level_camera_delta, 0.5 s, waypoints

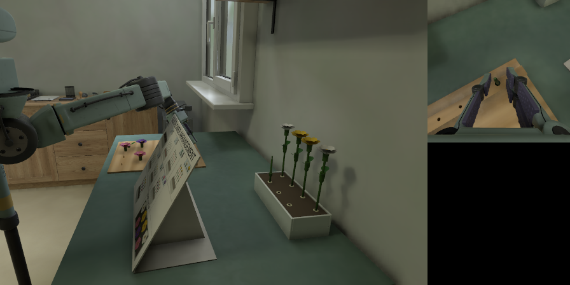R -90 369 1167, 55 82 -18, -31 0 -95, 30. Base. Camera 465, 1 31 95, 100 -2 0

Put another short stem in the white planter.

R500500500500500500470 B500500500
